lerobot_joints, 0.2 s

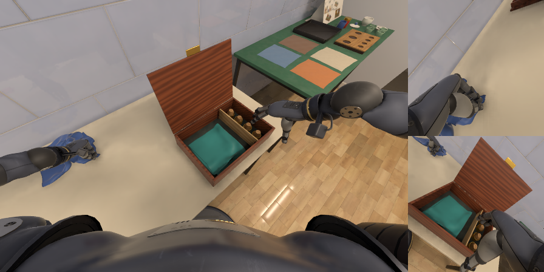R joints 96 81 -98 135 81 -51 12, 402 -221 222, 0 1 -100, 71 71 1, 96, tips 15 -13 123, 21 106 124, 4 106 125, -13 106 122, -28 105 102. L joints 32 92 -76 105 29 -21 71, 405 510 15, 0 0 -100, -98 -19 0, 0, tips 15 -36 126, 20 -49 125, 3 -47 126, -13 -47 121, -28 -49 109. Torso joints 726. Base. Head 0 57. Camera 119 -1 623, 54 0 -84, 0 -100 0
{"right_j1.pos": 95.6, "right_j2.pos": 80.5, "right_j3.pos": -98.1, "right_j4.pos": 135.3, "right_j5.pos": 81.3, "right_j6.pos": -50.8, "right_j7.pos": 12.4, "right_grip.pos": 100, "right_thumb_x.pos": 14.7, "right_thumb_y.pos": -12.7, "right_thumb_z.pos": 122.8, "right_index_x.pos": 20.9, "right_index_y.pos": 106.1, "right_index_z.pos": 123.9, "right_middle_x.pos": 3.9, "right_middle_y.pos": 105.7, "right_middle_z.pos": 124.9, "right_ring_x.pos": -12.9, "right_ring_y.pos": 106.4, "right_ring_z.pos": 121.9, "right_little_x.pos": -28.4, "right_little_y.pos": 104.5, "right_little_z.pos": 102.2, "left_j1.pos": 32.2, "left_j2.pos": 92.0, "left_j3.pos": -75.7, "left_j4.pos": 104.6, "left_j5.pos": 28.9, "left_j6.pos": -21.5, "left_j7.pos": 70.8, "left_grip.pos": 0, "left_thumb_x.pos": 15.1, "left_thumb_y.pos": -35.9, "left_thumb_z.pos": 125.6, "left_index_x.pos": 20.4, "left_index_y.pos": -49.0, "left_index_z.pos": 125.1, "left_middle_x.pos": 3.2, "left_middle_y.pos": -47.4, "left_middle_z.pos": 125.6, "left_ring_x.pos": -12.7, "left_ring_y.pos": -47.2, "left_ring_z.pos": 121.1, "left_little_x.pos": -27.9, "left_little_y.pos": -49.1, "left_little_z.pos": 109.3, "t1.pos": 725.6, "forward.pos": 0.0, "left.pos": 0.0, "turn_left.pos": 0.0, "pan.pos": 0.0, "tilt.pos": 57.2}

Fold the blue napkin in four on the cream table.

{"right_j1.pos": 95.6, "right_j2.pos": 80.3, "right_j3.pos": -98.1, "right_j4.pos": 135.2, "right_j5.pos": 81.3, "right_j6.pos": -50.9, "right_j7.pos": 12.6, "right_grip.pos": 100, "right_thumb_x.pos": 14.8, "right_thumb_y.pos": -12.8, "right_thumb_z.pos": 122.9, "right_index_x.pos": 20.5, "right_index_y.pos": 106.3, "right_index_z.pos": 123.9, "right_middle_x.pos": 3.8, "right_middle_y.pos": 105.9, "right_middle_z.pos": 124.9, "right_ring_x.pos": -12.8, "right_ring_y.pos": 106.6, "right_ring_z.pos": 121.9, "right_little_x.pos": -28.1, "right_little_y.pos": 104.4, "right_little_z.pos": 102.4, "left_j1.pos": 32.1, "left_j2.pos": 91.8, "left_j3.pos": -75.7, "left_j4.pos": 104.4, "left_j5.pos": 29.1, "left_j6.pos": -21.4, "left_j7.pos": 70.6, "left_grip.pos": 0, "left_thumb_x.pos": 19.1, "left_thumb_y.pos": -71.8, "left_thumb_z.pos": 108.6, "left_index_x.pos": 19.2, "left_index_y.pos": -31.8, "left_index_z.pos": 117.5, "left_middle_x.pos": 4.9, "left_middle_y.pos": -38.4, "left_middle_z.pos": 121.0, "left_ring_x.pos": -12.7, "left_ring_y.pos": -47.7, "left_ring_z.pos": 121.1, "left_little_x.pos": -27.8, "left_little_y.pos": -49.3, "left_little_z.pos": 109.3, "t1.pos": 725.3, "forward.pos": 0.0, "left.pos": 0.0, "turn_left.pos": 0.0, "pan.pos": 0.0, "tilt.pos": 57.3}
